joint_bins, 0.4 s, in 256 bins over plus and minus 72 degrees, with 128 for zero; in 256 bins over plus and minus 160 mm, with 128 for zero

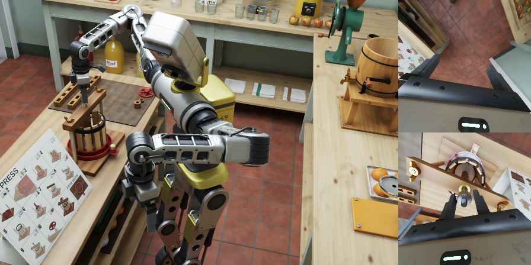R joints 11 113 -10 125 109 -78 37, 308 -381 289, 1 -1 -100, 14 99 -1, 40. L joints -7 119 21 95 120 -98 14, 366 424 427, 0 0 -100, 0 100 0, 110. Torso joints 481. Base. Camera 635 1168 1273, -39 -70 -60, -89 46 5

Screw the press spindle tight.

136 118 126 128 122 118 49 92 128 128 128 128 128 128 128 255 128 128 128 128
